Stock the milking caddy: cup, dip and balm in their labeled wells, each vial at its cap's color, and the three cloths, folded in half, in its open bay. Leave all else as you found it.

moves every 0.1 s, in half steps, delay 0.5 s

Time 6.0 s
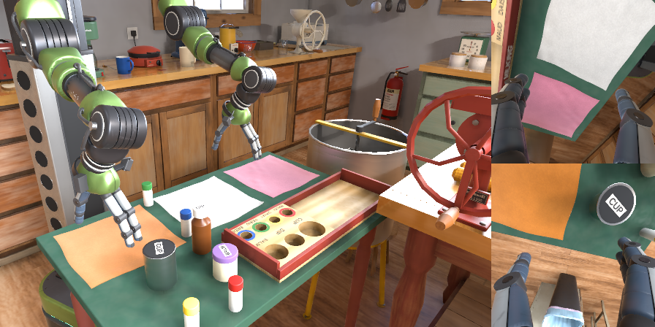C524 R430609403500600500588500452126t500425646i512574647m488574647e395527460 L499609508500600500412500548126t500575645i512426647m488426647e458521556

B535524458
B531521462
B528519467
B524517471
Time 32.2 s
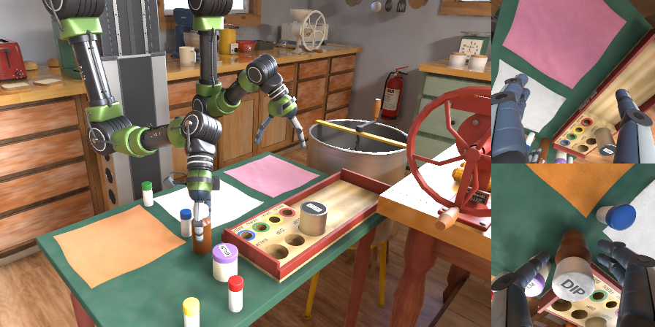C524 R476630438500600500498500600070t500456645i512543646m488543646e404594500 L530607526500600500596500471126t500575645i512426647m488426647e467596589

Rt500505500i500495500m500495500
Rt500505500i500495500m500495500
Rt500505500i500495500m500495500
Rt500505500i500495500m500495500
Rt500499500i500495500m500495500
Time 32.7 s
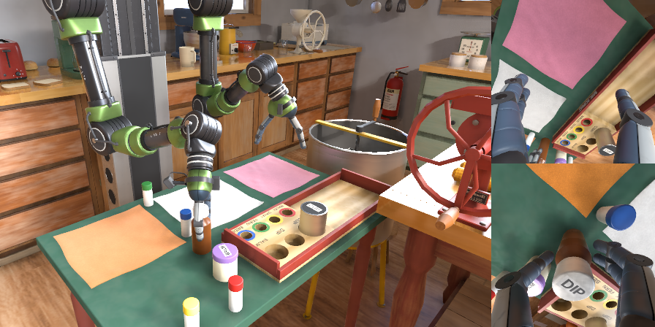C524 R476629438500600500498500600056t500464645i512536646m488537647e404594501 L530607526500600500596500471126t500575645i512426647m488426647e467596589

Rt500499500i500499500m500495500
Rt500503500i500498500m500499500
Rt500511498i500494499m500495499
Rt500518495i500489497m500490497
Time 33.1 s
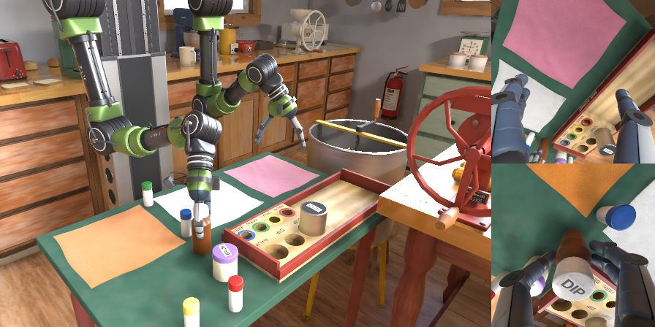C524 R476629438500600500498500600045t500469645i512531647m488531647e404594501 L530607526500600500596500471126t500575645i512426647m488426647e467596589

Rt500518494i500487496m500487496
Rt500518495i500485496m500486496
Rt500517495
hold
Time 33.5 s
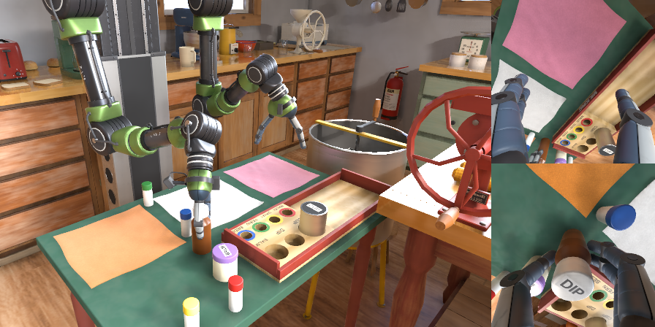C524 R476629438500600500498500600043t500469645i512529647m488528647e404594501 L530607526500600500596500471126t500575645i512426647m488426647e467596589

hold
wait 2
R499498502
hold
hold
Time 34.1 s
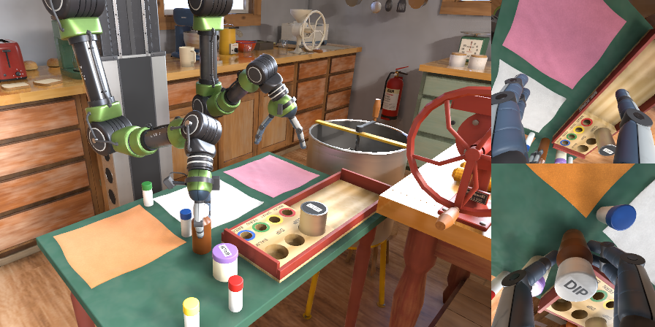C524 R476630438500600500498500600040t500472645i512529646m488528646e404594501 L530607526500600500596500471126t500575645i512426647m488426647e467596589

R499478502
R501454503
R504428502501498498500
R510414502501496498500
R533414500500488500500
R561424502500480500500
R583448501500474500500
R595472500500472500500
R598488497500472500500
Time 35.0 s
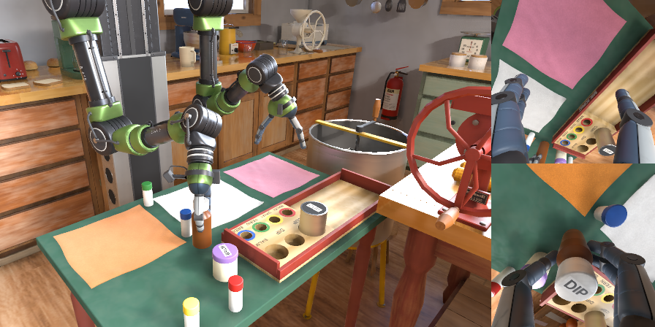C524 R476622438500600500498500600040t500472645i512529646m488528646e407594499 L530607526500600500596500471126t500575645i512426647m488426647e467596589

R601496496500470500500
R604498495500470500500
R605500496501470498500
R605500496499472497500
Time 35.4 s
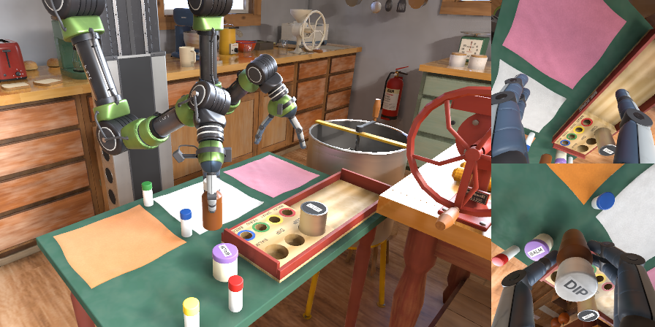C524 R487610438500600500487500599040t500472645i512529646m488528646e417590494 L530607526500600500596500471126t500575645i512426647m488426647e467596589

R605500498499474497500
R606504500499476497500
R604510504501478498500
R587522507501484498500
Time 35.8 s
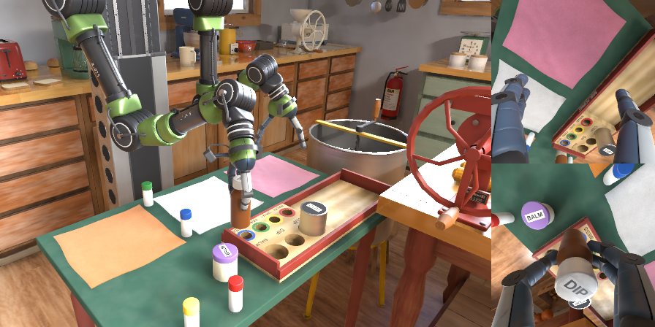C524 R504610438499600500469499595040t500472645i512529646m488528646e429585490 L530607526500600500596500471126t500575645i512426647m488426647e467596589

R566532509499488497500
R537538506
R514536502
R502524501
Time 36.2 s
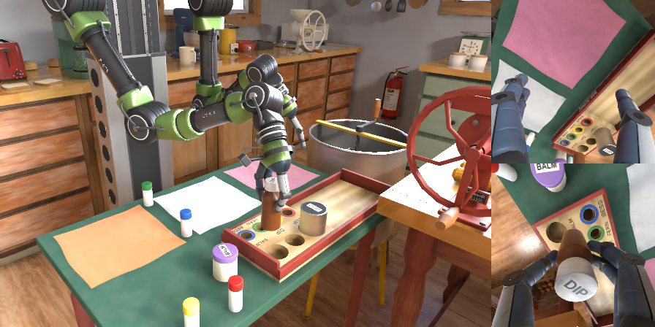C524 R523611437500600500455500589040t500472645i512529646m488528646e441577487 L530607526500600500596500471126t500575645i512426647m488426647e467596589

hold
hold
hold
hold
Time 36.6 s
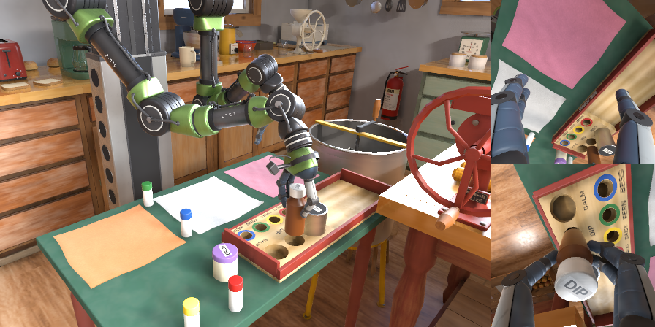C524 R534617438500600500449500586040t500472645i512529646m488528646e446573486 L530607526500600500596500471126t500575645i512426647m488426647e467596589

R496498500
R495500502
R494504504
R494504504
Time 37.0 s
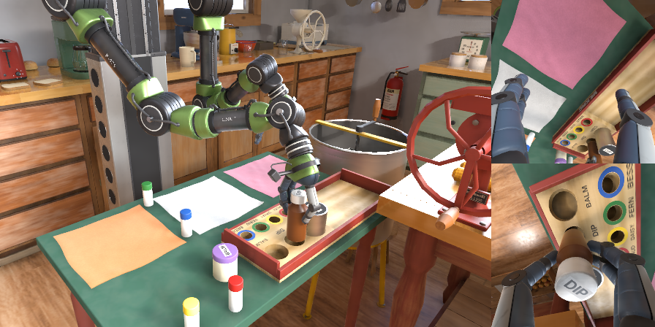C524 R534619438500600500449500586040t500472645i512529646m488528646e446573487 L530607526500600500596500471126t500575645i512426647m488426647e467596589

R497506503t500516496m500485496
R497506501
R497506501
R497506501
R497506501
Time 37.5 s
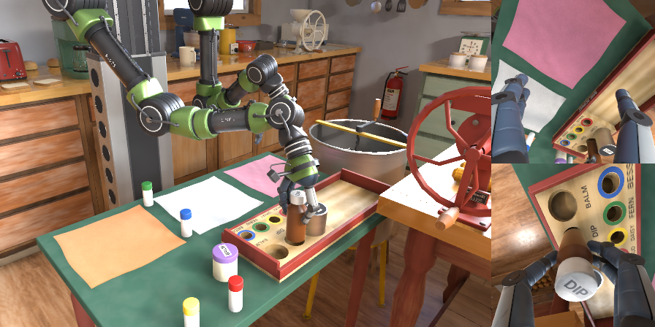C524 R534620438500600500449500586040t500472645i512529646m488528646e445574487 L530607526500600500596500471126t500575645i512426647m488426647e467596589

R497510501
R497510501
R497512501
R498512499
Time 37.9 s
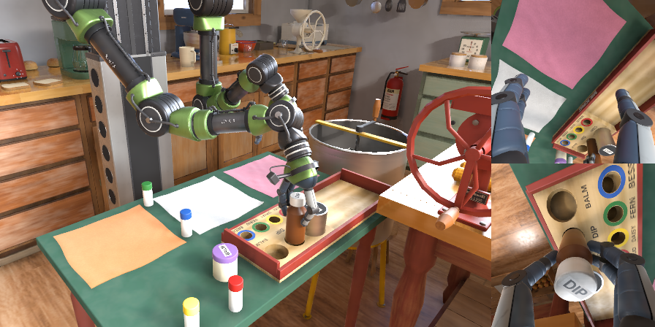C524 R534621438500600500449500586040t500472645i512528646m488528646e445574487 L530607526500600500596500471126t500575645i512426647m488426647e467596589

R498512499
R498510499
R497510501
R497510501
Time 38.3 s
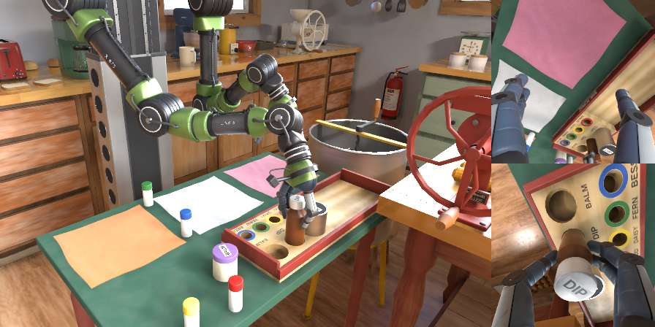C524 R534623439500600500449500586040t500472645i512528646m488528646e445574487 L530607526500600500596500471126t500575645i512426647m488426647e467596589

R497508501
R497506501
R497504501
R497504501
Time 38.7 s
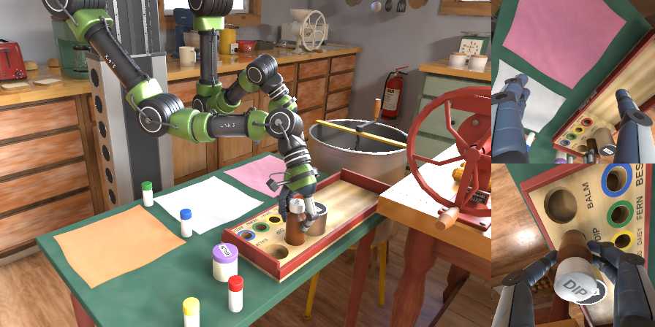C524 R534626438500600500449500586040t500472645i512528646m488528646e445574487 L530607526500600500596500471126t500575645i512426647m488426647e467596589

R497504501
R497504501
R497506501
R497498501
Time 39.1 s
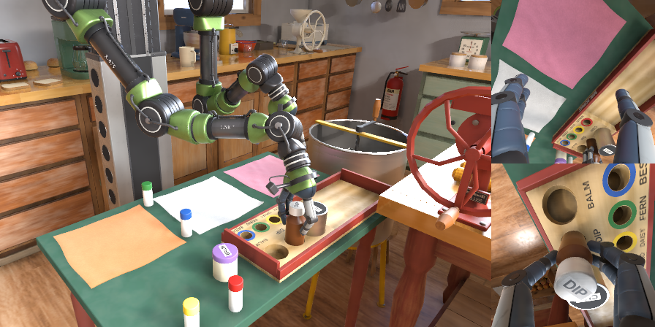C524 R534628438500600500449500586040t500472645i512528646m488528646e444575487 L530607526500600500596500471126t500575645i512426647m488426647e467596589

hold
hold
hold
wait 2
Rt500509498i500492498m500492498
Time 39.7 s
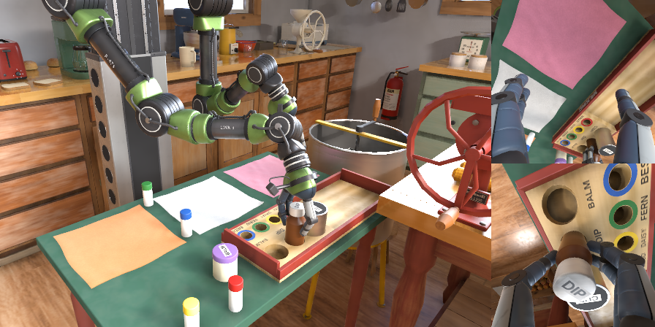C524 R534628438500600500449500586040t500471645i512528646m488528646e445574487 L530607526500600500596500471126t500575645i512426647m488426647e467596589

Rt500501500i500499500m500499500
Rt500499500i500501500m500501500
Rt500498500i500503500m500503500
Rt500497500i500504500m500504500
Rt500493500i500507500m500507500
Rt500489500i500510500m500510500
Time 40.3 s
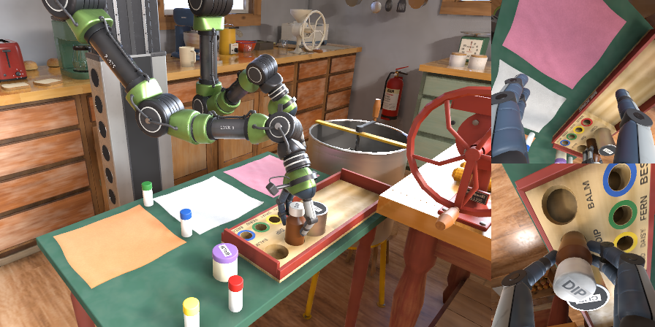C524 R534628438500600500449500586041t500471645i512528646m488528646e444575487 L530607526500600500596500471126t500575645i512426647m488426647e467596589

Rt500492500
hold
hold
hold
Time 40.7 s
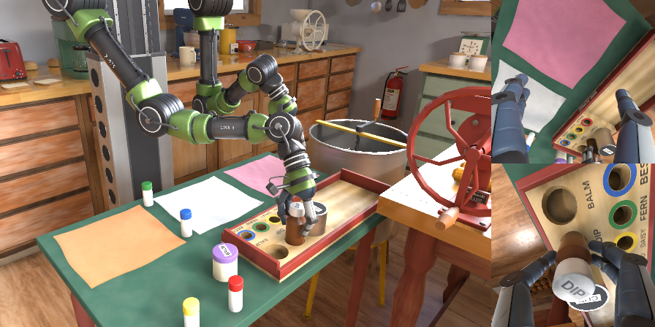C524 R534628438500600500449500586050t500466645i512533646m488532646e444575487 L530607526500600500596500471126t500575645i512426647m488426647e467596589

hold
R497478501t500493500i500506500m500507500
R496458500
R491440496499500502500i500505500
R480436491
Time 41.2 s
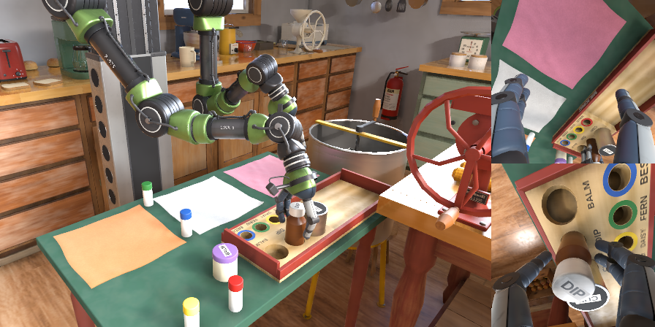C524 R534628438500600500449500586065t500459645i512541646m488540646e444575487 L530607526500600500596500471126t500575645i512426647m488426647e467596589

R458442476
R435454463502502501500
R419472456502504501500
R414486453500508500500
R413498455500510500500
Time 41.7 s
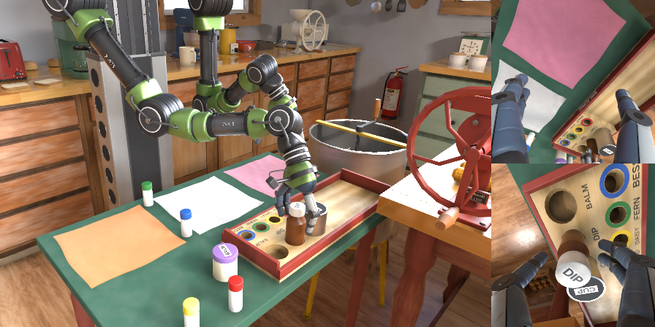C524 R533621438500600500449500586077t500452645i512546646m488546646e444574487 L530607526500600500596500471126t500575645i512426647m488426647e467596589

R410504456500514500500
R411508459500516500500
R411510459500518500500
R417514460499518502500
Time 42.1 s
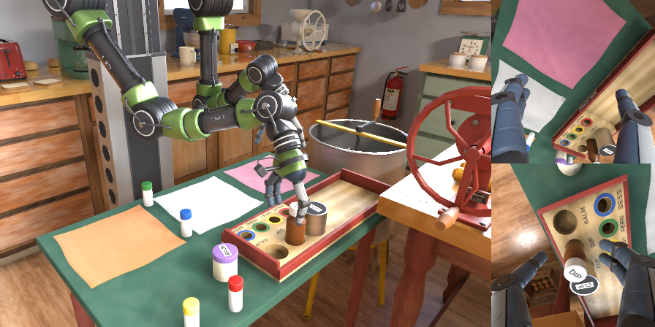C524 R523614432500600500450500587078t500452645i512546646m488547646e438579485 L530607526500600500596500471126t500575645i512426647m488426647e467596589

R423518462499516502500
R435526468499514502500
R448534474500512500500
R462536482
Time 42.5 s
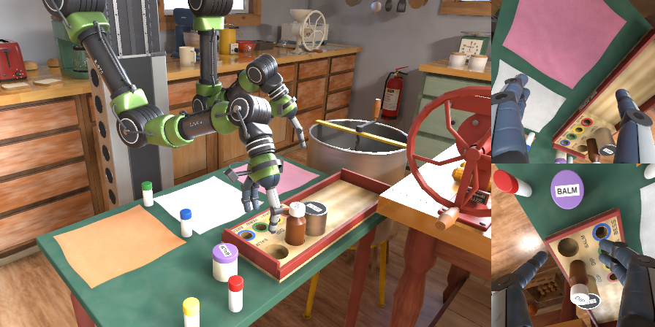C524 R508615424500600500458500591078t500452645i512546646m488547646e429584485 L530607526500600500596500471126t500575645i512426647m488426647e467596589

R475532488500506500500
R485520493
hold
hold
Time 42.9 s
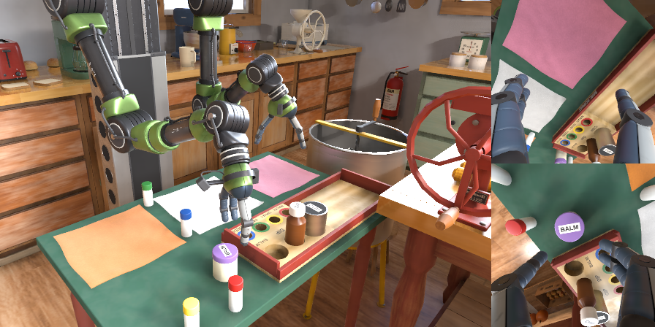C524 R495618418500600500466500594078t500452645i512546646m488547646e422586485 L530607526500600500596500471126t500575645i512426647m488426647e467596589

hold
R499514502
R499530502
R499544502
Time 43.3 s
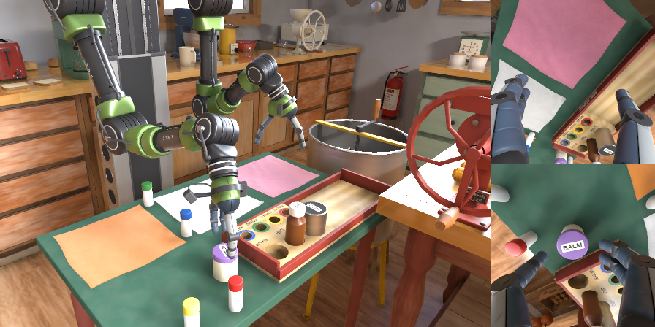C524 R491623416500600500470500595078t500452645i512546646m488547646e420587485 L530607526500600500596500471126t500575645i512426647m488426647e467596589

R499546502
R501544503
R499542502
R499530502
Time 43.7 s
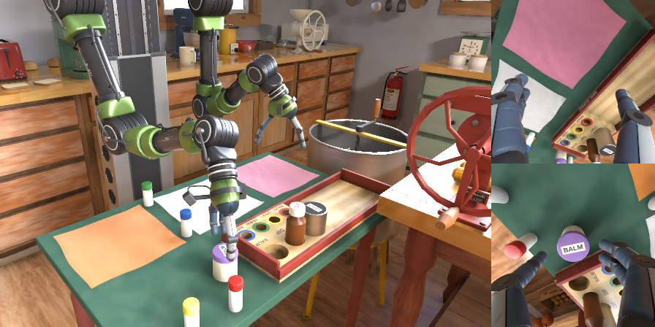C524 R491626416500600500470500595078t500452645i512546646m488547646e420588485 L530607526500600500596500471126t500575645i512426647m488426647e467596589

hold
hold
hold
Rt500505500i500495500m500495500
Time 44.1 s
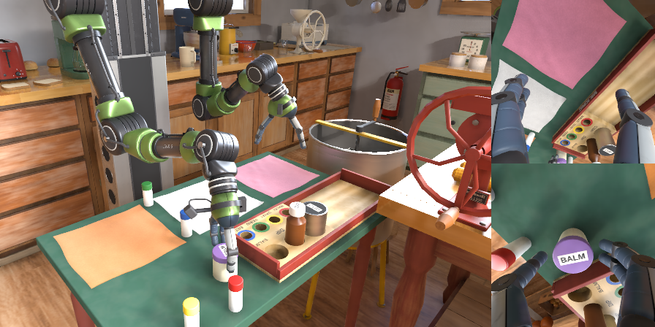C524 R491634416500600500470500595078t500452645i512546646m488547646e419588486 L530607526500600500596500471126t500575645i512426647m488426647e467596589

Rt500506500
Ri500495500m500495500
Rt500505500i500495500m500495500
Rt500505500i500495500m500495500
Rt500505500i500495500m500495500
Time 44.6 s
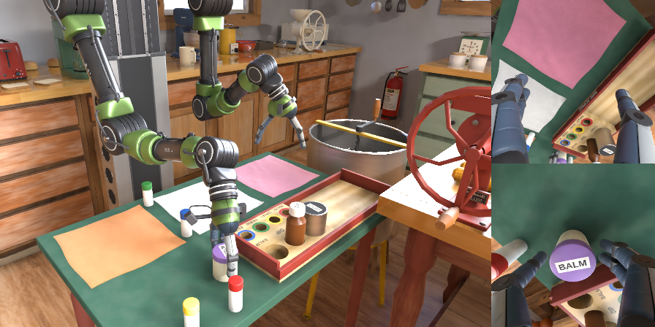C524 R491636416500600500470500595078t500452645i512546646m488547646e419588486 L530607526500600500596500471126t500575645i512426647m488426647e467596589

Rt500505500i500495500m500495500
Rt500505500i500495500m500495500
Rt500505500i500495500m500495500
Rt500499500i500495500m500495500
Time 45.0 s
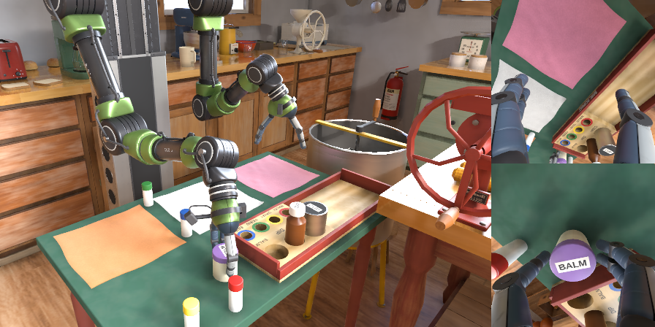C524 R491636416500600500470500595065t500459645i512540646m488541646e419588486 L530607526500600500596500471126t500575645i512426647m488426647e467596589

Rt500499500i500495500m500495500
Rt500501500i500500501m500500501
Rt500508499i500497500m500497500
Rt500514497i500493498m500493498
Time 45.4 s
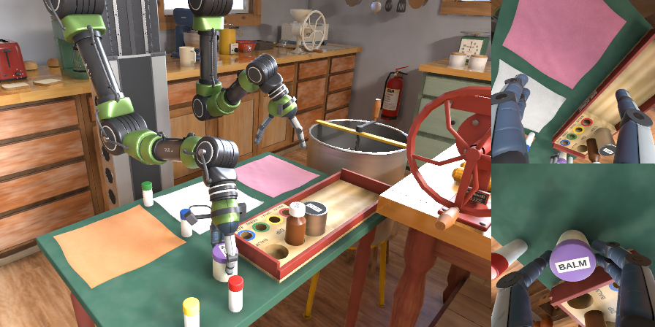C524 R491636416500600500470500595054t500464645i512534646m488535646e419588486 L530607526500600500596500471126t500575645i512426647m488426647e467596589

Rt500517496i500488497m500488497
hold
Ri500487497m500487497
hold
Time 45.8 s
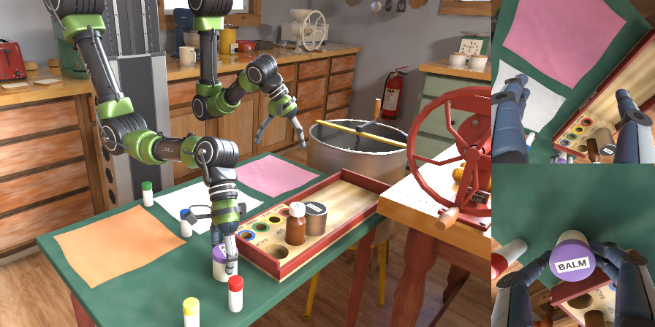C524 R491636416500600500470500595051t500464645i512532647m488533647e419588486 L530607526500600500596500471126t500575645i512426647m488426647e467596589

hold
R500480500
R500460500
R502436501498498499500
R505426503500496500500
R523422508500494500500
R543428516500492500500
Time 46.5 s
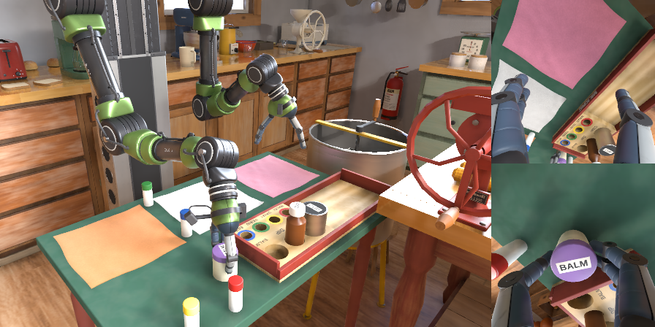C524 R491636416500600500470500595048t500467645i512532646m488532646e419588486 L530607526500600500596500471126t500575645i512426647m488426647e467596589

R562448522500490500500
R573470527500488500500
R581488531500486500500
R585494531501484498500
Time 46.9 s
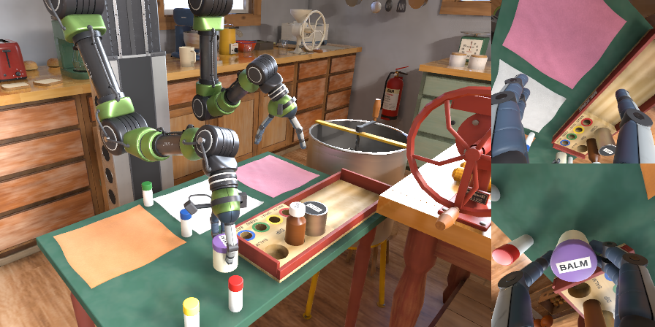C524 R492626416500600500468500595048t500467645i512532646m488532646e421587485 L530607526500600500596500471126t500575645i512426647m488426647e467596589

R582498532501486498500
R577502529501488498500
R562518524500490500500
R544532518
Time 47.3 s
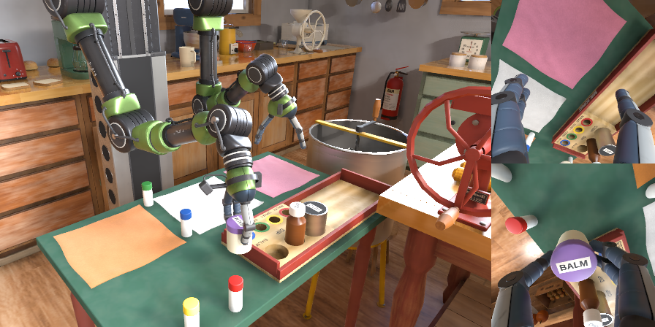C524 R503618419500600500463500593048t500467645i512532646m488532646e428583484 L530607526500600500596500471126t500575645i512426647m488426647e467596589

R525540512
R510534507
R499520502
R497508501
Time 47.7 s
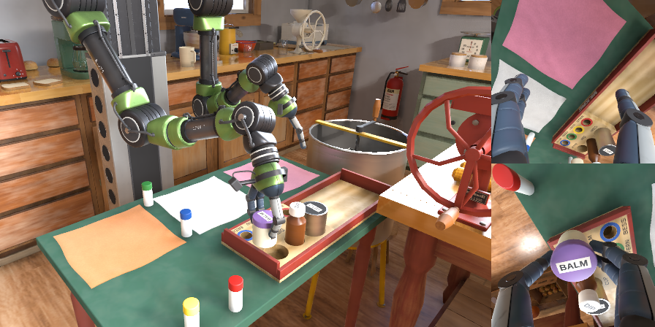C524 R517618424500600500455500589048t500467645i512532646m488532646e436579483 L530607526500600500596500471126t500575645i512426647m488426647e467596589

hold
hold
hold
R497498501
